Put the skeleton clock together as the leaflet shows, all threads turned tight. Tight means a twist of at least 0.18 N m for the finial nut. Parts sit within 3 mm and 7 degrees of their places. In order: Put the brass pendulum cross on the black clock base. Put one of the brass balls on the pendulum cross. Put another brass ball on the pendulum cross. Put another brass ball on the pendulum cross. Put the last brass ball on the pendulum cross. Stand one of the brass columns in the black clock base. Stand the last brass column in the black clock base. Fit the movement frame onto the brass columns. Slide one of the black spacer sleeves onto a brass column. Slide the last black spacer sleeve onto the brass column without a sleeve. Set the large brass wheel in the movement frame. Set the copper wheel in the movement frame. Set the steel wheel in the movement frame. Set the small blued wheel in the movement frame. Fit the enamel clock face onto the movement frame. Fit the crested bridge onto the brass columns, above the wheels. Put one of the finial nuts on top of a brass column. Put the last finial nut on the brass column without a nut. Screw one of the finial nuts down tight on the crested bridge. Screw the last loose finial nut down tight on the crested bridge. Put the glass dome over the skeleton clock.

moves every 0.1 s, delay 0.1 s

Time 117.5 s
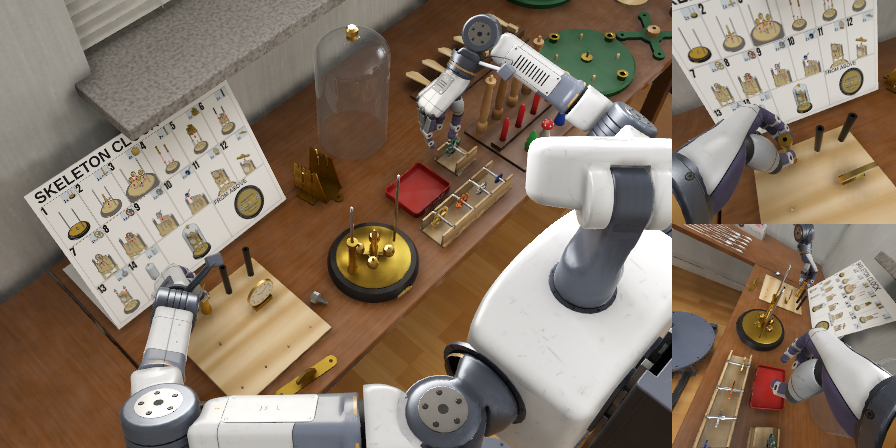C554 R549780506509598484413500450018t515524624i515570625m507543574r490540566l479539559e627755483 L428808435530591530570500429013t515468625i524438625m506440626r490460566l478461560e443723333

Lt500500499i500505500
Lt500495498i499502499m500505498
Lt501489497i499504498m499508498r500500498l501500498
Lt501485496i499504498m499508498r500500497
L500496500t501486496r500500497l501500497
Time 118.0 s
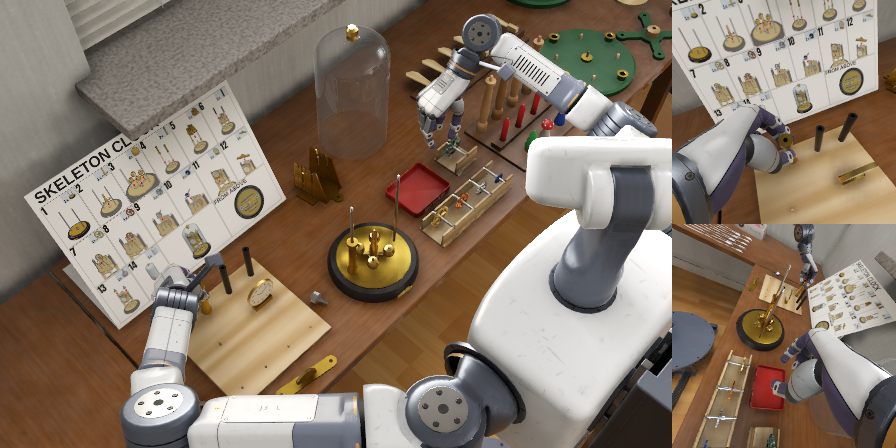C554 R549780506509598484413500450018t515524624i515570625m507543574r490540566l479539559e627755483 L428807435530591530570500429010t515466624i524442625m506442626r490460566l479461559e443723333

L500492500i499505498m500508497r500500497
L500487501t501488496m500508496r500500497l501500497e500491497
L501484500t502487496i498506498r500500497e499490498
L501483500r500500497l500500498e500489496
Re500502500 L501486499500500500500t502485495m500509496r500499497l500500498e500492495
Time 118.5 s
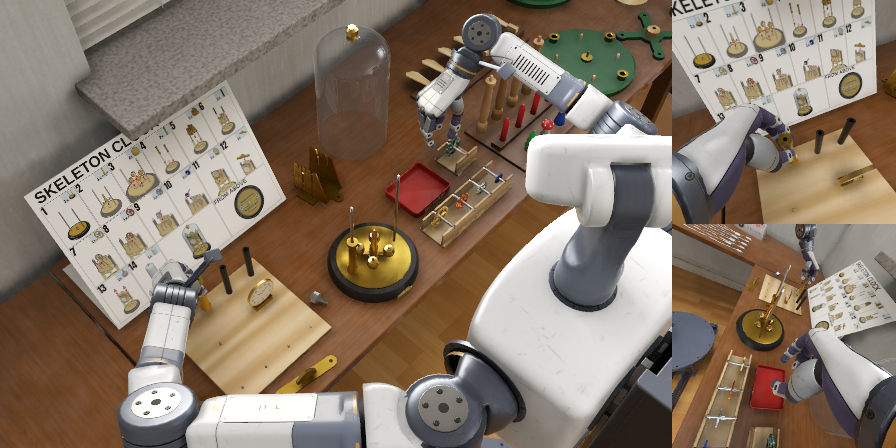C554 R549780506509598485413500450018t515524624i515570625m507543574r490540566l479539559e627755483 L428803435530591530570500429008t515465624i524441625m506442626r490460561l479461555e443720332

L499487501t502483494i499507497l500499498e500491497
L500495499i499508497m499509496r500499498l500499498
Lr500499498
Lm499510495l500499499
hold
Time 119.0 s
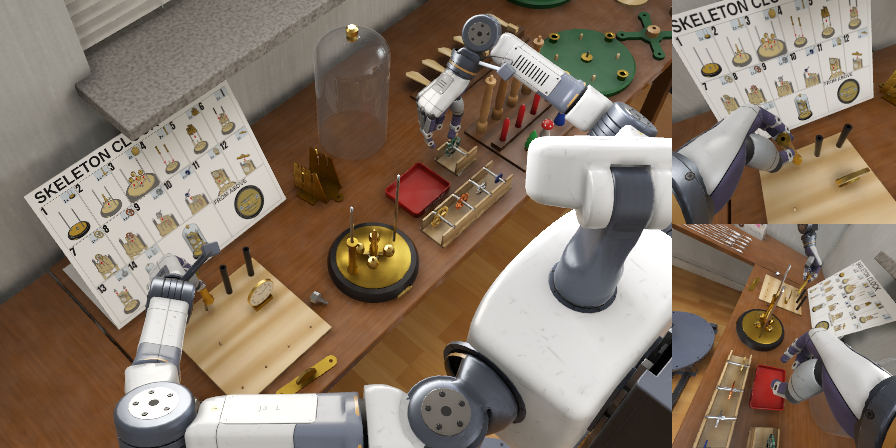C554 R549780506509598484413500450018t515524624i515570625m507543574r490540566l479539559e627755483 L428799435530591530570500429008t515465624i524441625m506442626r490459557l479460552e443717331

Lr499499499l500499499
L500499500
hold
hold
L511490500500501500500
L523480500500502501500
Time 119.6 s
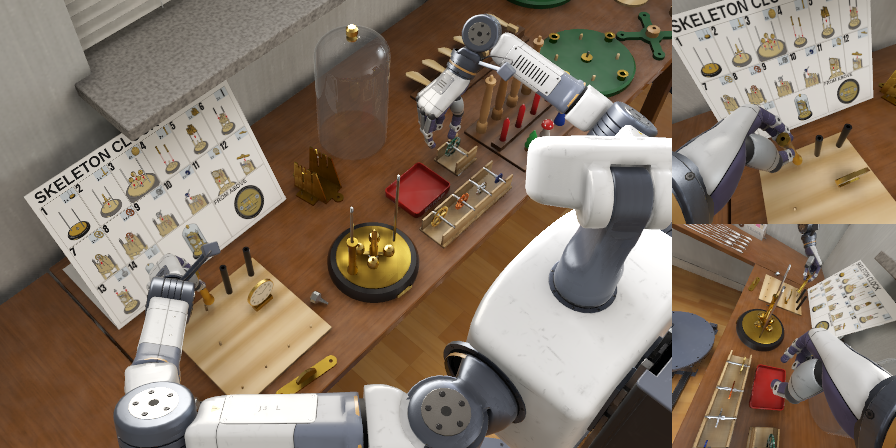C554 R549780506509598484413500450018t515524624i515570625m507543574r490540566l479539559e627755483 L428799435530591530570500429008t515465624i524441625m506443626r490458556l478459551e443717331

L534470503500505502500
L539467507500507502500
L543464514500509503500
L543465517500511503500e501482511
L544464519500512503500e501479515
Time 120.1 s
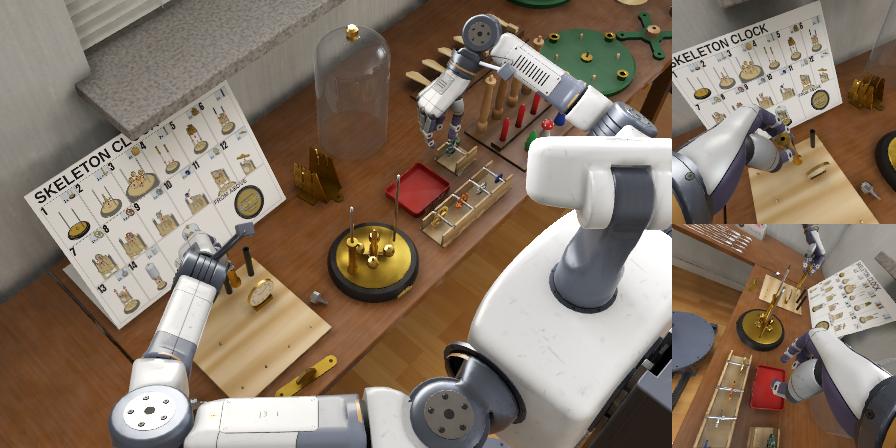C554 R549780506509598484413500450018t515524624i515570625m507543574r490540566l479539559e627755483 L446784438529592527562503422008t515465624i524441625m506443626r490458556l478459551e443713328

L544464520500512503500e502478519
L544464520500512504500t500484494m500509496r500499499
L544465520500513504500
L545466521500512504500
L546467521500510503500
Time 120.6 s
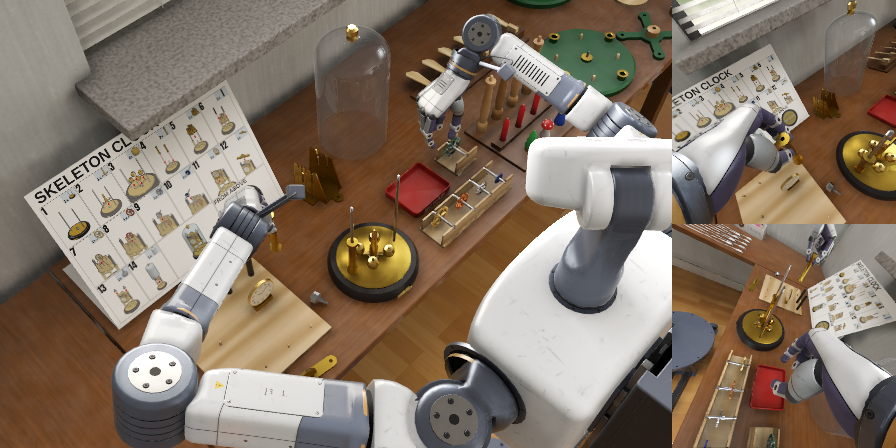C554 R549780506509598484413500450018t515524624i515570625m507543574r490540566l479539559e627755483 L467767448528594521544506411008t515465624i524441625m506442626r490457556l478459551e444703336

L548471521499508502500e508479531
L548473522500507501500e510480533
L550477523500505501500e513481537
L550480523e515485538
L551482523e517485539
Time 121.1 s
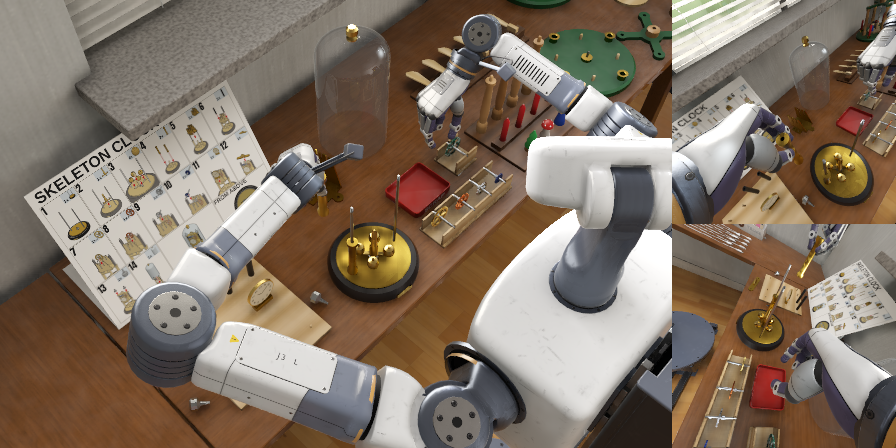C554 R549780506509598485413500450018t515524624i515570625m507543574r490540566l479539559e627755483 L491754458527595517533507406008t515465624i524441625m507442626r490457556l478459551e448694352

L552482523e520486541
L551484523e522487540
L549485522e524488538
L543487519
L536489516
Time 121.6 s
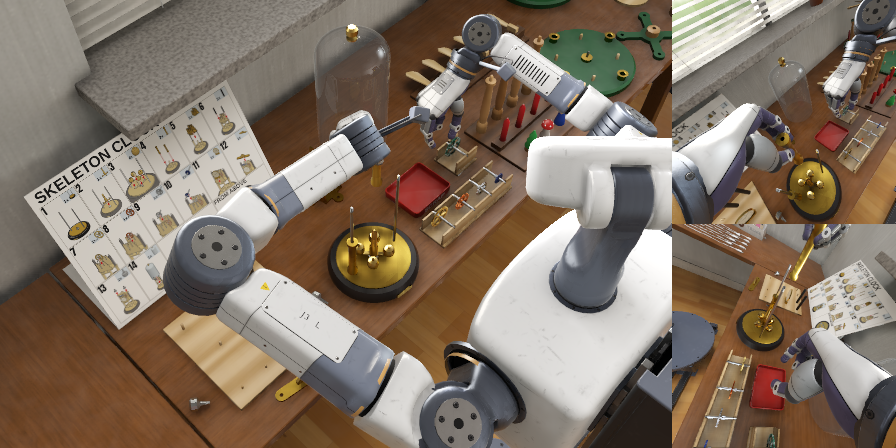C554 R549780506509598485413500450018t515524624i515570625m507543574r490540566l479539559e627755483 L516746469527595517533507406008t515465624i524441625m507442626r490457556l478459551e458687371

L523496510
L512503505
L503506502
L500505500
L500502500
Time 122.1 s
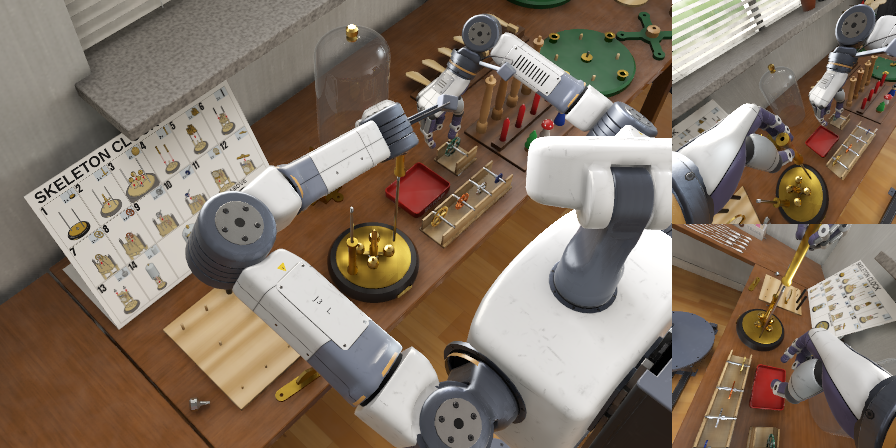C554 R549780506509598485413500450018t515524624i515570625m507543574r490540566l479539559e627755483 L524746473528595517533507406008t515465624i524441625m507442626r490457556l478459551e464686380

hold
L500500500
hold
hold
hold
L500499500500500501500
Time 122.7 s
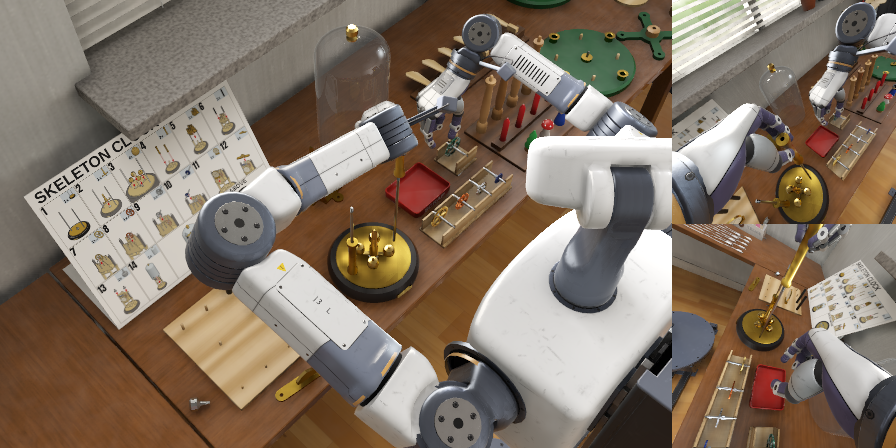C554 R549780506509598484413500450018t515524624i515570625m507543574r490540566l479539559e627755483 L524746473528595517533507406008t515465624i524441625m507442626r490457556l478459551e464687380

hold
hold
L501500500
L501501499500500501500
L501501499499500501500t502484495m499510495
L501501500499500502500
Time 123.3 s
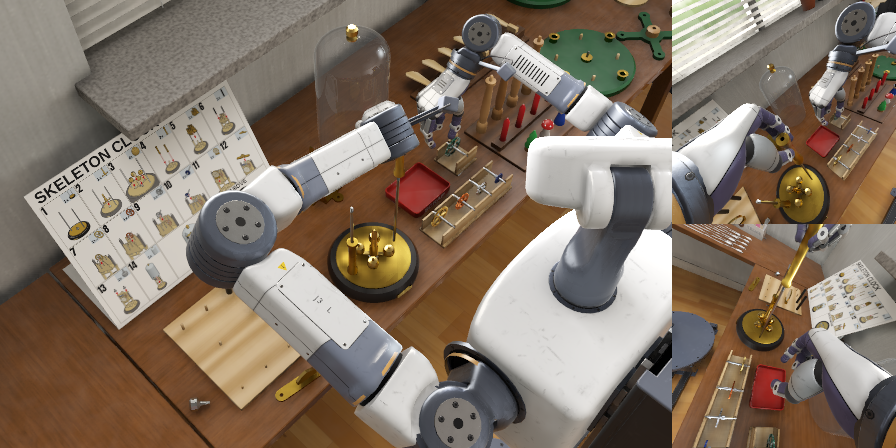C554 R549780506509598484413500450018t515524624i515570625m507543574r490540566l479539559e627755483 L524746473527595517533508406008t515465624i524441625m507442626r490457556l478459551e465686380

L501501500
L501503500
L500504500
L500505500
L500504500
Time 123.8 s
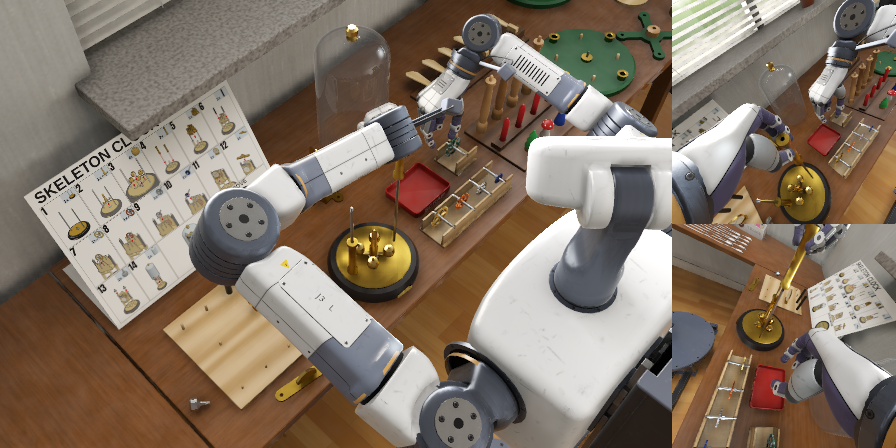C554 R549780506509598484413500450018t515524624i515570625m507543574r490540566l479539559e627755483 L525748473525596516533507406008t515465624i524441625m506442626r490457556l478459551e465687381

L500504500
L500503500
hold
hold
hold
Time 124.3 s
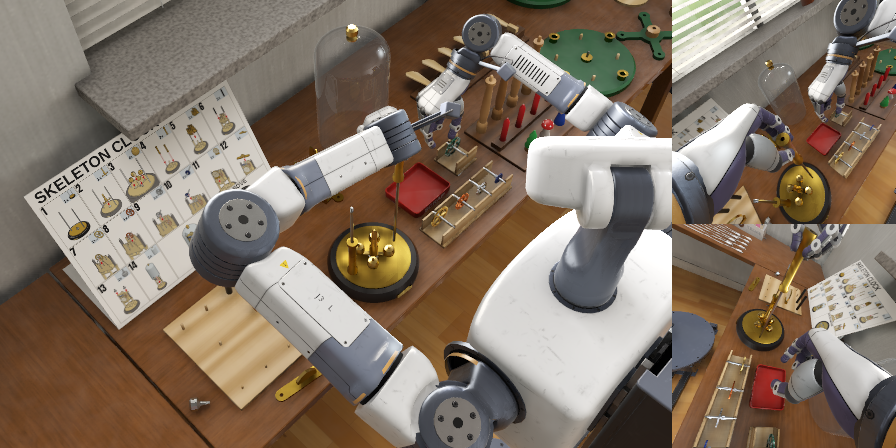C554 R549780506509598484413500450018t515524624i515570625m507543574r490540566l479539559e627755483 L525750473525595516533507406008t515465624i524441625m506442626r490457556l478459551e465688381

L500507499e501500501
L500514499
L500520500
L500523500
L500527500
L500530499
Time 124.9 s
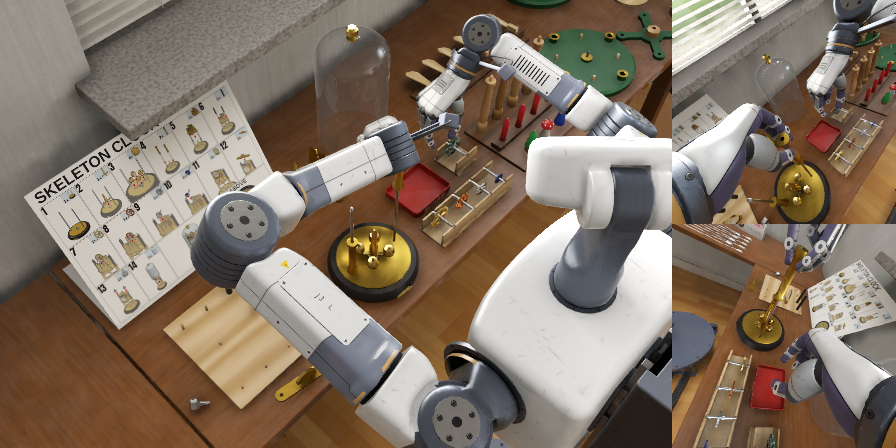C554 R549780506509598484413500450018t515524624i515570625m507543574r490540566l479539559e627755483 L525757473525596516533507406008t515465624i524441625m506442626r490457556l478459551e465691383

L500533500e499520507
L500537500e500523508
L500540500e501524508
L500540500
L500538500
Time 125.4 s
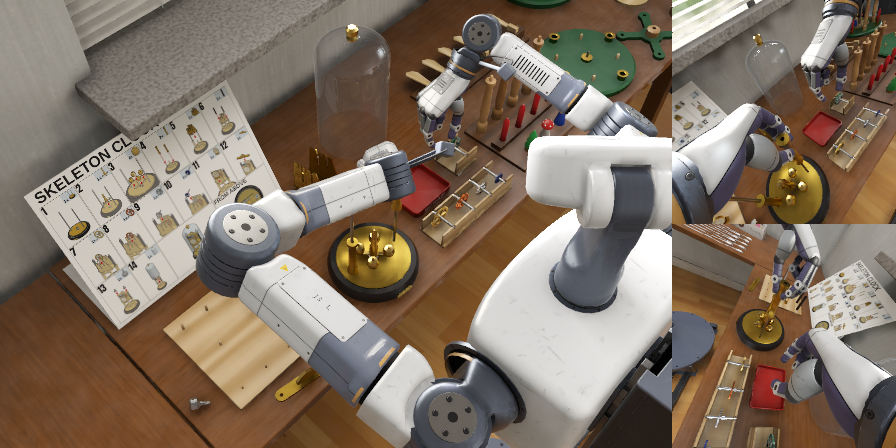C554 R549780506509598485413500450018t515524624i515570625m507543574r490540566l479539559e627755483 L525774473525596516533507406008t515465624i524441625m506443626r490457556l478459551e464702386

L500536500
L500533499
L500529499e502522504
L500525500e502516503
L500522500
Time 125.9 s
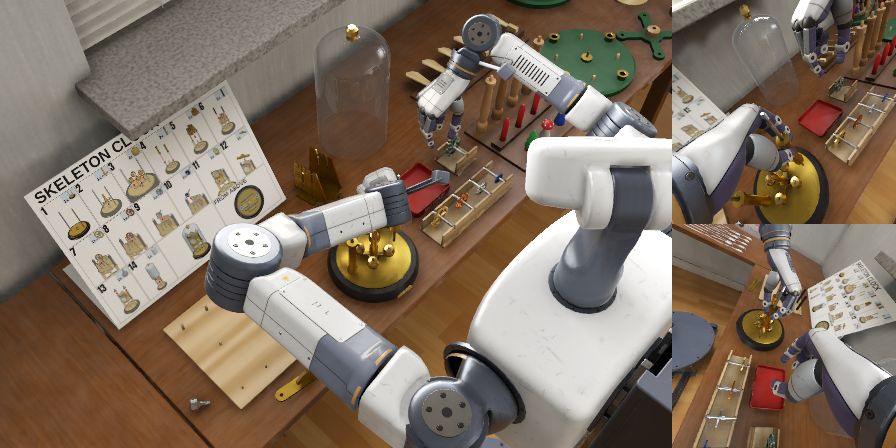C554 R549780506509598485413500450018t515524624i515570625m507543574r490540566l479539559e627755483 L525791473525596516533507406008t515465624i524441625m506443626r490457556l478459551e465716388

L500518500
L500514500
L500512499
L500509499
L500505500
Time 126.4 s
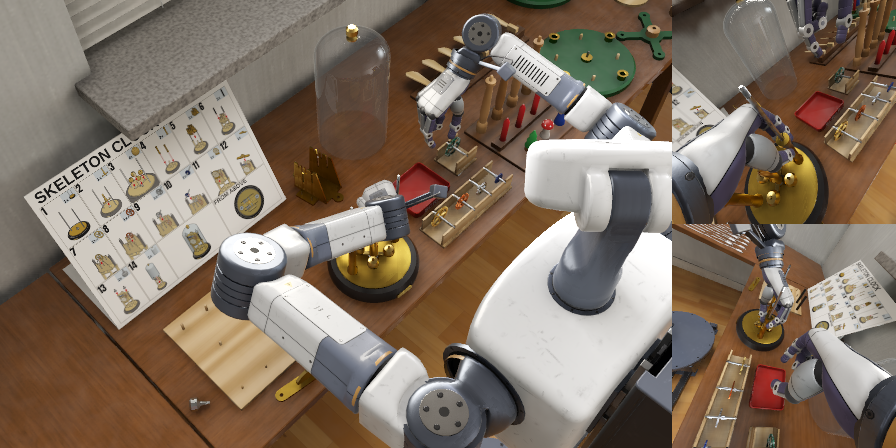C554 R549780506509598485413500450018t515524624i515570625m507543574r490540566l479539559e627756484 L525800473525596516533507406008t515465624i524441625m506443626r490457556l478459551e465722389

Lt500484494i498509497
hold
hold
Lt500492498i499504499m500505498
Lt501500500i501500500m500501500
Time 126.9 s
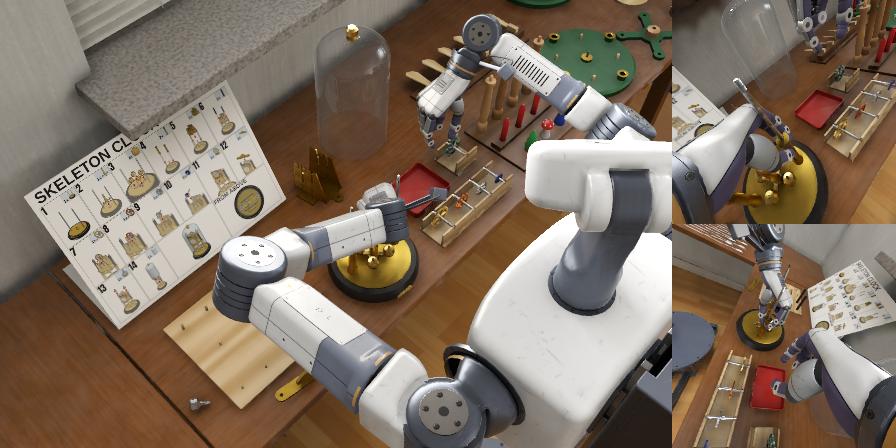C554 R549780506509598485413500450018t515524624i515570625m507543574r490540566l479539559e627756484 L525802473525595516533507406008t515465624i523441625m506443626r490457556l478459551e466724389

Lt501502500i500498500m500498500
Lt500504500i500496500m500496500
Lt500508500i500491500m500489499r500501502l500501501
Li500492500r501503503l501502505
Li500496500m500494500r500502506l500501504
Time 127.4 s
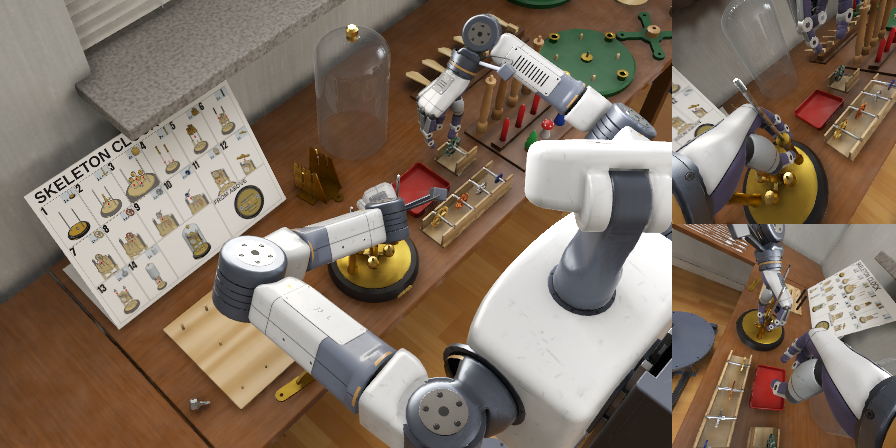C554 R549780506509598484413500450018t515524624i515570625m507543574r490540566l479539559e627756484 L525802473525596516533507406018t515470625i524436625m506437626r490457556l478459551e466723389

Lm500499500r500501504l500501503
L500499500l501501504
L500497500r500500502l501501504
L499493499m500501500r500500502l501500504
L498490499r500500502l500500502
